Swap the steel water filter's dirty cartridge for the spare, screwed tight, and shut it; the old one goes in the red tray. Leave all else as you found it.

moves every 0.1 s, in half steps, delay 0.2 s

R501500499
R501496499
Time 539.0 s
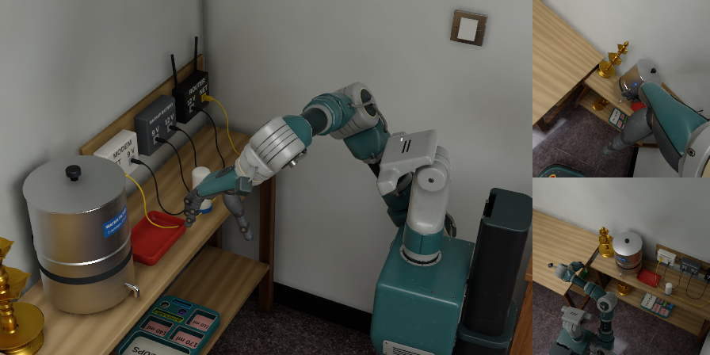C534 R482723538499600500407499537096t515488623i521606624m504606625r487607622l472604602e545697599

R501488499e500488500
R503476497e499474501
R503464497e499462501
R501454499e500458500
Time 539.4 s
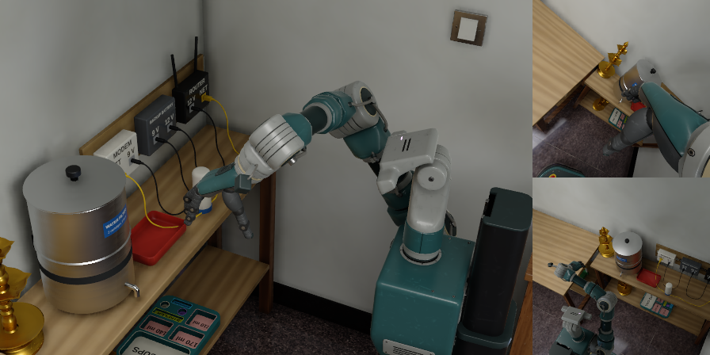C534 R482721538499600500407499537096t515488623i521606624m504606625r487607622l472604602e546694599

R501444499e500456497
R503446500e500456497
R501454499e500458500
R501458499e500458500
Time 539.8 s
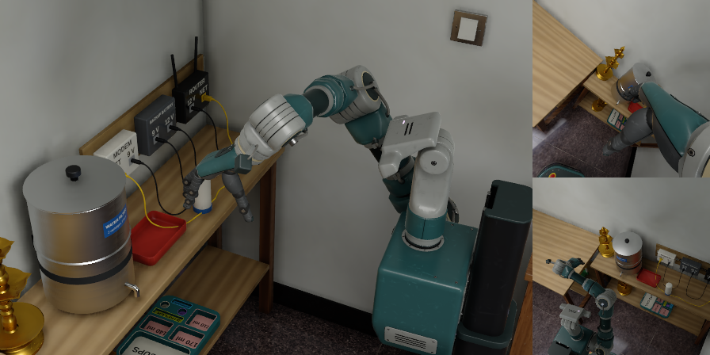C534 R482711538500600500407500537096t515488623i521606624m504606625r487607622l472604602e546687599

R501458499e499458499
R503458497e499458501
R503458497e499458501
R501458499e499458501
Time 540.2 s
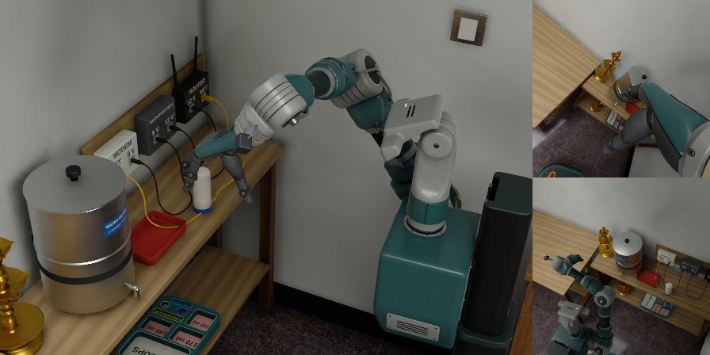C534 R482701538500600500407500537096t515488623i521606624m504606625r487607622l472604602e546676599

R501458499e500458500
R501458499e500458500
R501458499e499458501
R501456499e499458501
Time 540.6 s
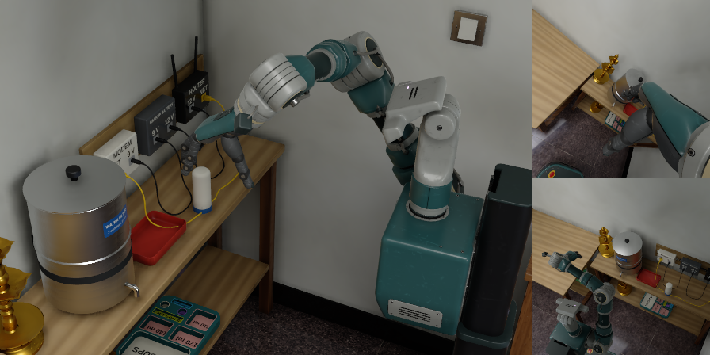C534 R482692538500600500407500537096t515488623i521606624m504606625r487607622l472604602e546667599

R503458497e499458501
R503458497e499458501
R503460497e499458501
R501466499e499460504
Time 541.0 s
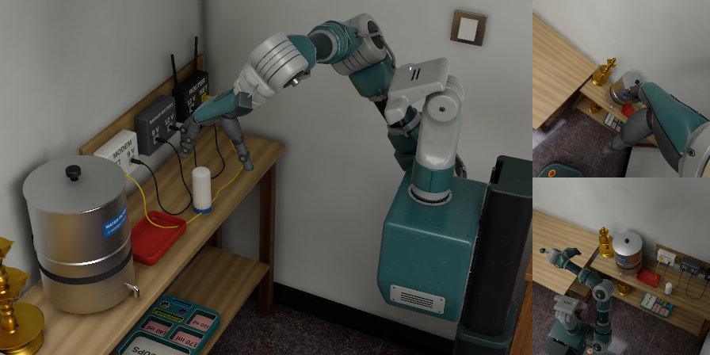C534 R482683538499600500407499537096t515488623i521606624m504606625r487607622l472604602e546658599

R503478500e497470506
hold
hold
R501498499
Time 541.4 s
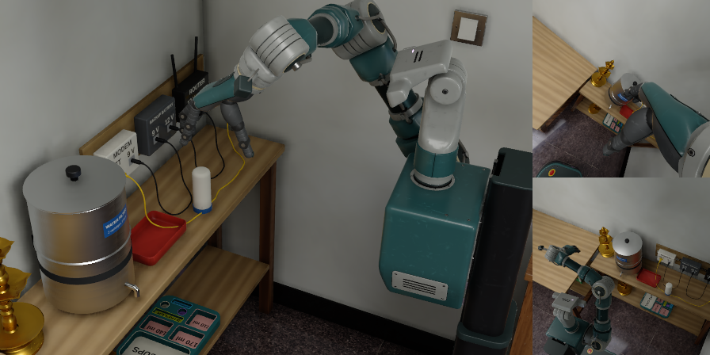C534 R482678538500600500407500537096t515488623i521606624m504606625r487607622l472604602e545652600

hold
hold
hold
B504500500
B511499500
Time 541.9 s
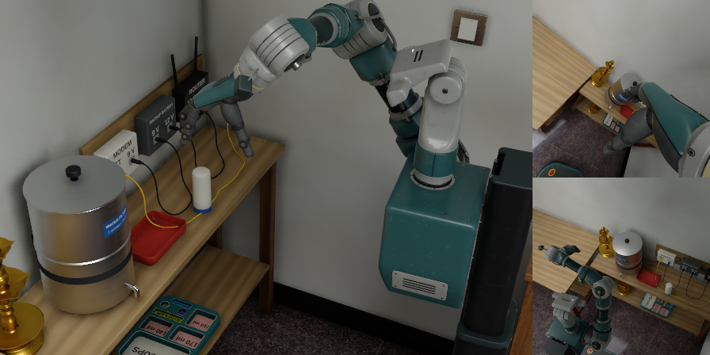C534 R482678538500600500407500537096t515488623i521606624m504606625r487607622l472604602e545652599

B521499500
B529498500
B536498500
B542497500
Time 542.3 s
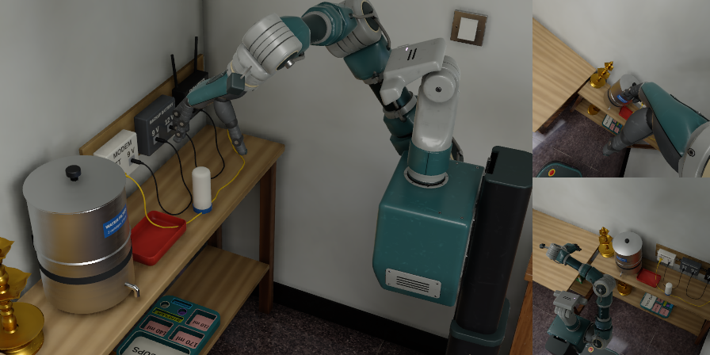C534 R476678541499600500407499537096t515488623i521606624m504606625r487607622l472604602e539652602

B548497500
B551496500
B554496500
B555496500
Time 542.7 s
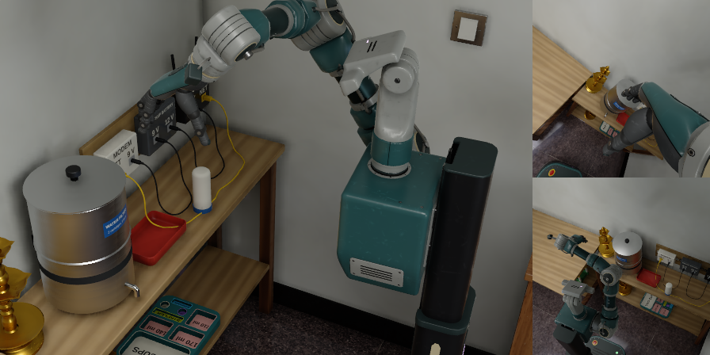C534 R458678549499600500407499537096t515488623i521606624m504606625r487607622l472604602e521652611

B556496500
B554496500
B551497500
B547497500
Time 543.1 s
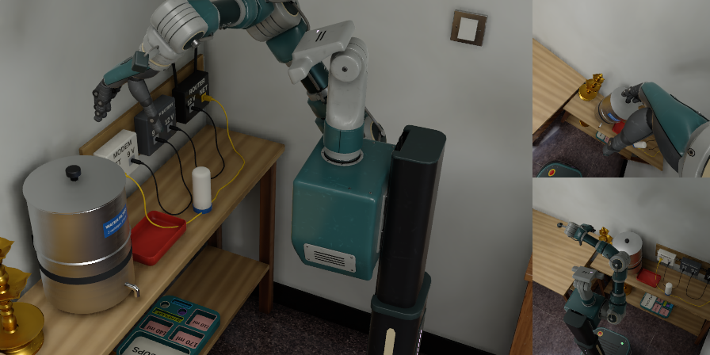C534 R437678560500600500407500537096t515488623i521606624m504606625r487607622l472604602e500652621

B543497500
B537498500
B530498500
B522499500
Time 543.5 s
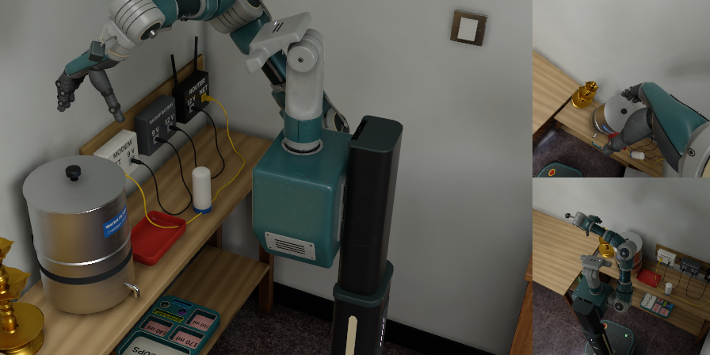C534 R420678568500600500407500537096t515488623i521606624m504606625r487607622l472604602e484652629

B514499500
hold
hold
hold
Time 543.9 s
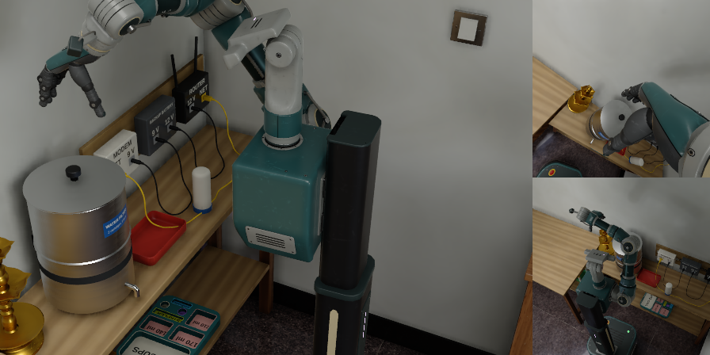C534 R414678570500600500407500537096t515488623i521606624m504606625r487607622l472604602e478652631

R496516513t500505501i500495501m500494500r500495500l500496502 B501500500
R485534528500502500500t500511501i500489501m500489500r500489500l500492504
R478552546t500511501i500488501m500488500r500488500
R478562555500502500500t500513500i500488500m500488500r500488500l500495503
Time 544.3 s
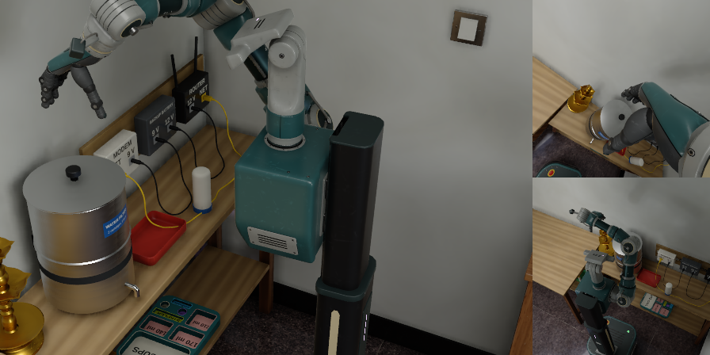C534 R413681573499600500407499538092t515493624i521599626m504601625r488601622l472600604e477653634

R480568560500504500500t500512500i500489500m500488500r500488500l501494503
R479570562t500512500i500489500m500488500r500488500l501492503
R476572565500504500500t500505500i500498500m500499500r500494500l501490502
R475574563t501516499i500493500m500496500r500496500l500491501
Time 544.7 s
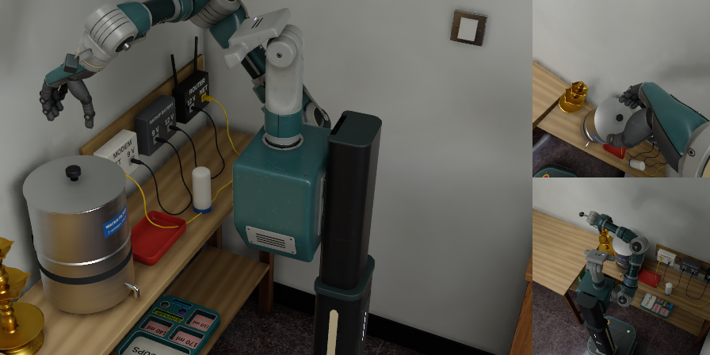C534 R409693584500600500408500539064t515507624i521586626m504587625r488587622l472593608e475656644

R475574563500504500500t500503500i500497500m500497500r500498500l500497500e496530551
R475574563t500509499i500493499m500495499l500498500
R475572563501504501500t499495500i500501500m500498500l500499500
R476572562i500501500
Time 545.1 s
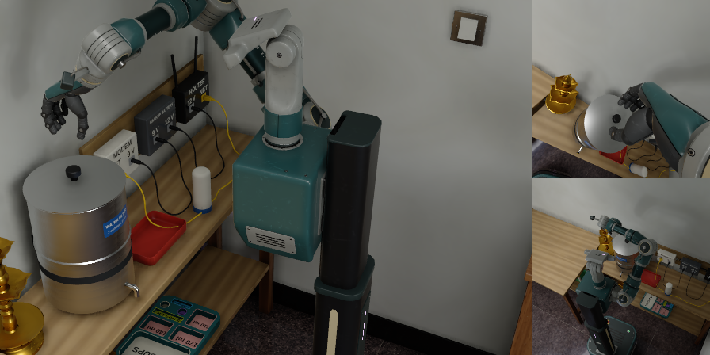C534 R402711600500600499409500542047t515518624i521579625m504581625r488581622l473584609e473664658

R476568559
R479562553500504500500
R484548541
R488532525
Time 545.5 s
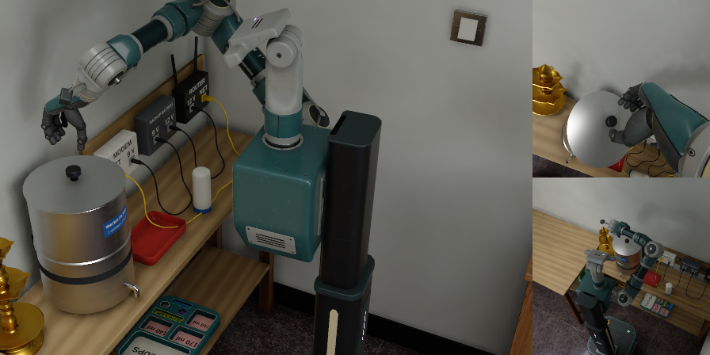C534 R397725613500600500410500543051t515514624i521580625m504580625r488581622l473583609e472672667

R496516510
hold
hold
hold
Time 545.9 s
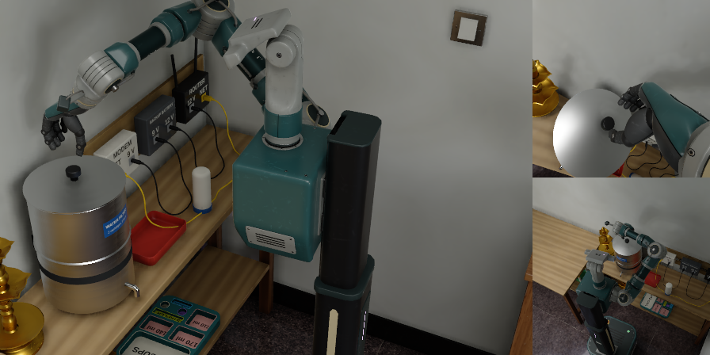C534 R395730617499600500410500544051t515514624i521580625m504580625r488581622l473583609e472675670

hold
hold
R501498496
hold
R503498494
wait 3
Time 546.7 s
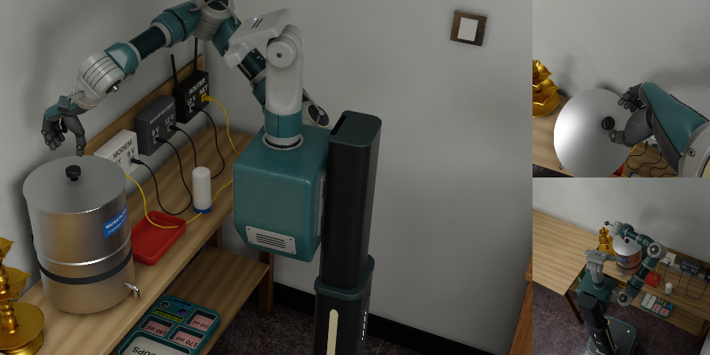C534 R396730616499600500410500544051t515514624i521580625m504580625r488581622l473583609e472674669

R501516499
R503532500
R504546501e493512504
R504550501
R504552501
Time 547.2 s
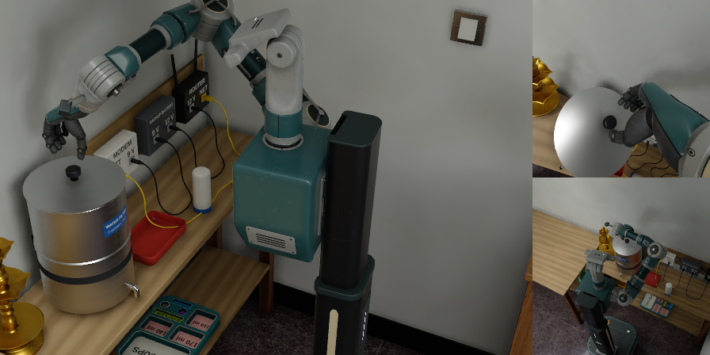C534 R396734617499600500410500544051t515514624i521580625m504580625r488581622l473583609e471676670

R504550501
R504542501
R504532499
R503518497
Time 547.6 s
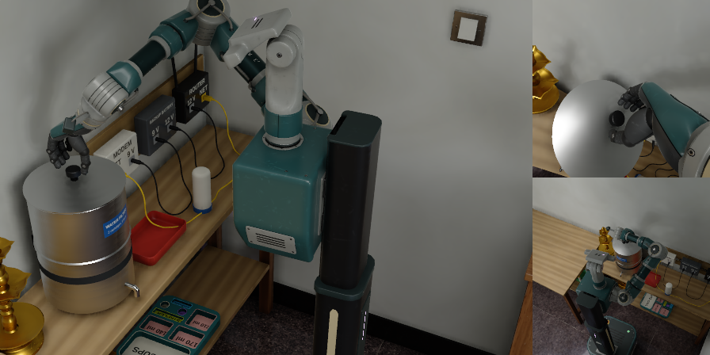C534 R396745617500600500410500544051t515514624i521580625m504580625r488581622l473583609e469680671

hold
hold
Rt500503500i500497500m500497500r500497500l500498500
Rt500508500i500492500m500491500r500492500l500492500
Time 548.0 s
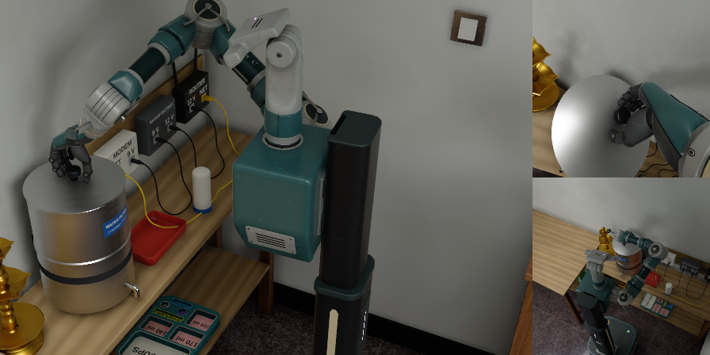C534 R397748618499600500410500544051t515514624i521580625m504580625r488581622l473583609e468681672

Rt500512500i500488500m500488500r500488500l500489500
Rt500511500i500488500m500488500r500488500l500489500
Rt500510500r500489500l500490500
Rt500504500i500494500m500500499r500495500l500495500
Rt501504499i500496499m500498499r500495500l500495500
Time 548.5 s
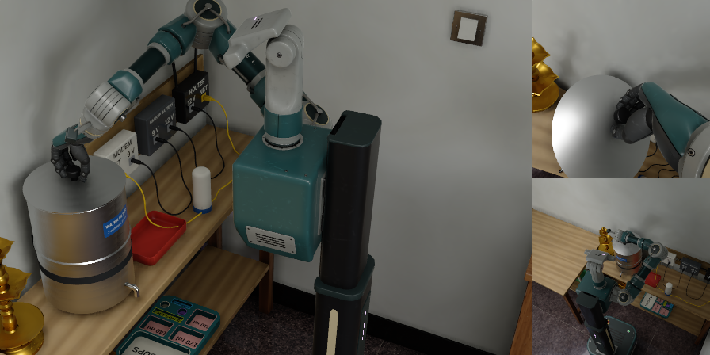C534 R397748618499600500410500544028t515525624i521567626m504568626r488568622l473570609e469681672

Rt502517495i499490497m500495498
Rt503528489i499485494m500490497
Rt503530488i499484494
R501494499t503529489i499481494m501490497r500498500l500498500
